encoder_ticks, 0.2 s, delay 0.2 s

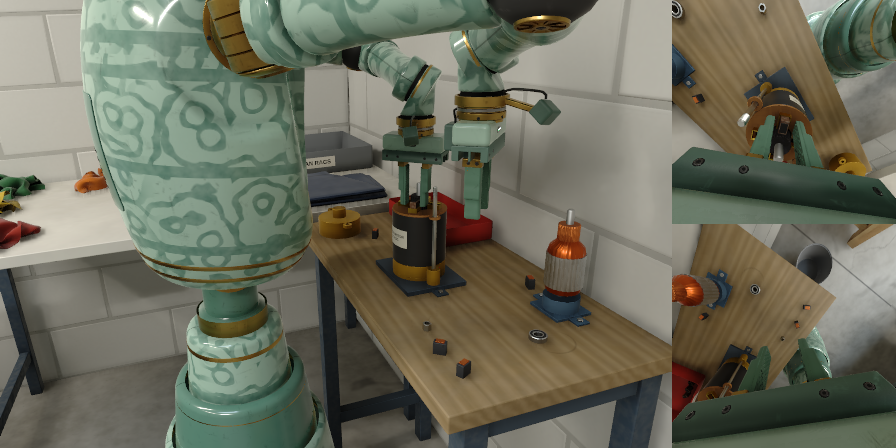R joints 110 65 -116 136 -122 93 -91, 327 -264 1010, 0 -1 -100, -73 -69 1, 39. L joints 88 8 -101 104 110 -96 -10, 354 -24 949, -1 0 -100, -69 73 1, 27. Torso joints 378. Base. Camera -77 -857 1243, 29 89 -34, 94 -33 -4
3300,2793,730,3599,655,3105,1010,39,3048,2144,897,3230,3296,955,1929,27,378,0,0,2048

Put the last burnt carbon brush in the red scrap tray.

3299,2793,730,3598,655,3104,1010,39,3045,2144,897,3230,3292,956,1928,0,378,0,0,2048
